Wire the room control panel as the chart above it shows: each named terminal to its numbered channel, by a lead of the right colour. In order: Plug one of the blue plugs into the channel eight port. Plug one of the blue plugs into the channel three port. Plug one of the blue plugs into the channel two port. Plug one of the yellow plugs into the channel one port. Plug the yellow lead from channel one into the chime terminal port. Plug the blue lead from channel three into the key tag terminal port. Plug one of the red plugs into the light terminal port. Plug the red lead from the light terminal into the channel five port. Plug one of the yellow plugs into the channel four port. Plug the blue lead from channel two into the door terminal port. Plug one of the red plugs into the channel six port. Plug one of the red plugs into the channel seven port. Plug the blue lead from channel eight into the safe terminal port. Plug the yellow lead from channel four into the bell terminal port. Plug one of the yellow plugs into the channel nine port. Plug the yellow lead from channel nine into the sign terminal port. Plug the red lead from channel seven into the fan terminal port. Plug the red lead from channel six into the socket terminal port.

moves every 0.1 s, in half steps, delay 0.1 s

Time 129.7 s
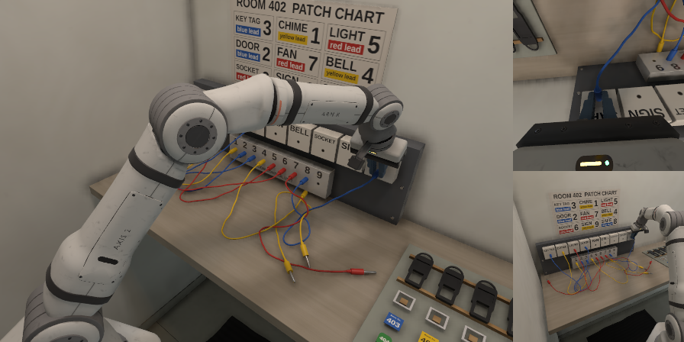C532 R577610426529588538421499562013e477551364

hold
hold
R500496500500500500500
R505496506
R508496509
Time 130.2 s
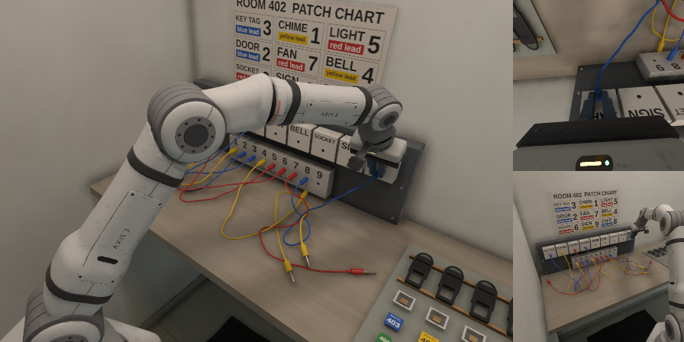C532 R577610426530587539421500562013e476551364

R510496512
R509498511
hold
hold
R508498509
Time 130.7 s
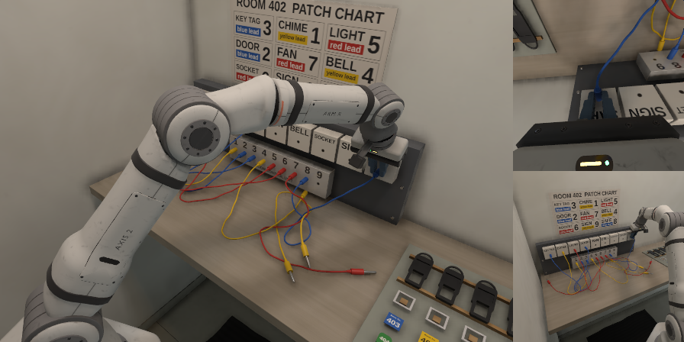C532 R578610427529588538421499562013e478553365

R510498512
hold
hold
hold
R506498508
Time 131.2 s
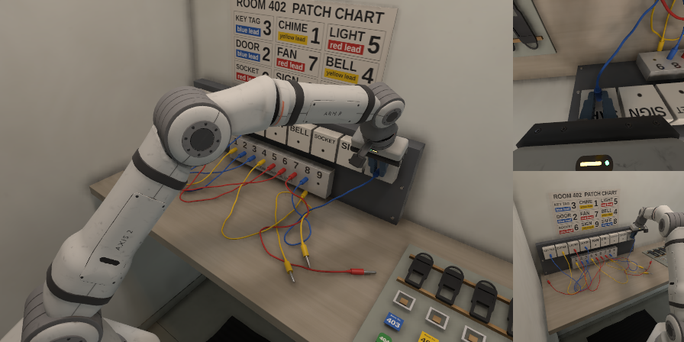C532 R578610427528588537421499562013e478553365

R504498505
R501498502
R499498498
hold
hold
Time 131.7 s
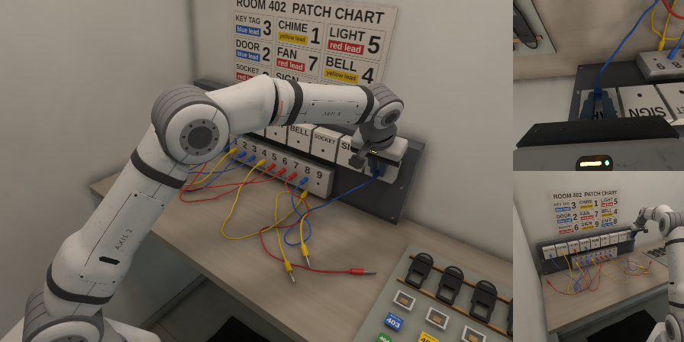C532 R578610427530588538421500562013e477552365

hold
R499498498500500500513
hold
hold
hold
R500500500
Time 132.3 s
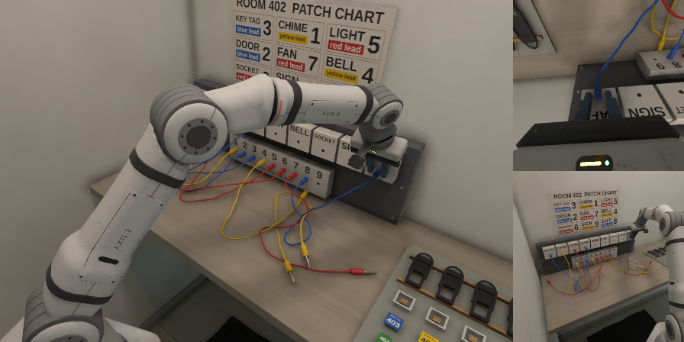C532 R578610427530587538421500562026e477552364

hold
R496488495
R490470488
R475462482
R457468481498500501500
R435490486495500504500
